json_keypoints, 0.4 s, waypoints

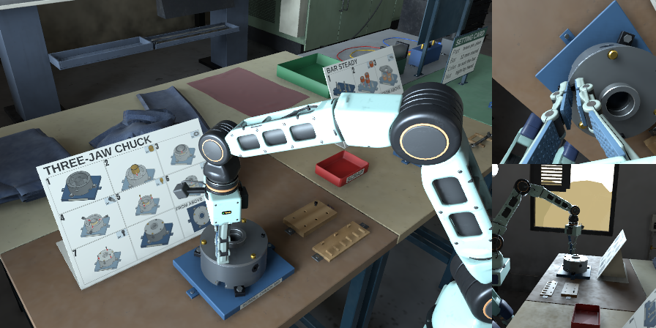R 511 175 123, 0 1 -100, 78 -63 -1, 8. Camera 69 690 805, 50 -67 -55, -79 -61 3
{"arm": {"points": [511.3, 174.0, 243.2, 500.2, 183.7, 123.3, 521.9, 166.0, 123.2]}}

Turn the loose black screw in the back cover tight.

{"arm": {"points": [511.8, 174.2, 243.3, 506.9, 183.7, 123.4, 515.2, 165.5, 123.2]}}
